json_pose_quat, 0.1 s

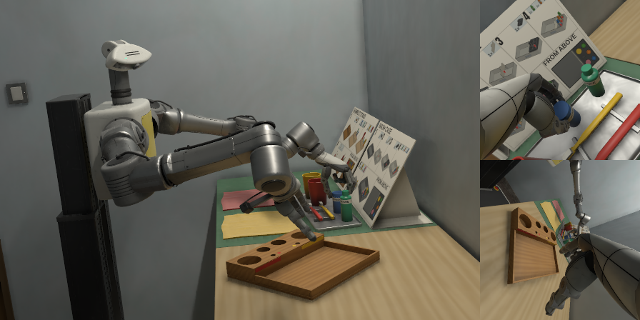R 531 -619 966, 45 18 -87, -9 98 15, 104, tips 9 -10 133, 25 112 135, 6 113 135, -11 113 131. L 723 47 847, 0 0 -100, -98 21 0, 36, tips 14 -25 134, 26 -78 135, 7 -77 135, -11 -43 69. Base. Camera 396 -1998 1416, 0 98 -20, 100 -2 -10
{"right": {"position": [0.531, -0.619, 0.966], "rotation": [0.236, -0.025, 0.968, 0.084], "gripper": 0.104, "thumb": [0.009, -0.010, 0.133], "index": [0.025, 0.112, 0.135], "middle": [0.006, 0.113, 0.135], "ring": [-0.011, 0.113, 0.131]}, "left": {"position": [0.723, 0.047, 0.847], "rotation": [0.000, -0.630, 0.777, 0.000], "gripper": 0.036, "thumb": [0.014, -0.025, 0.134], "index": [0.026, -0.078, 0.135], "middle": [0.007, -0.077, 0.135], "ring": [-0.011, -0.043, 0.069]}, "base": [0.000, 0.000, 0.000]}

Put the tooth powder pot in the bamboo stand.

{"right": {"middle": [0.007, 0.113, 0.135]}, "left": {"position": [0.723, 0.047, 0.853], "gripper": 0.021, "thumb": [0.015, -0.038, 0.131], "index": [0.025, -0.070, 0.134], "middle": [0.007, -0.071, 0.133], "ring": [-0.011, -0.043, 0.066]}}
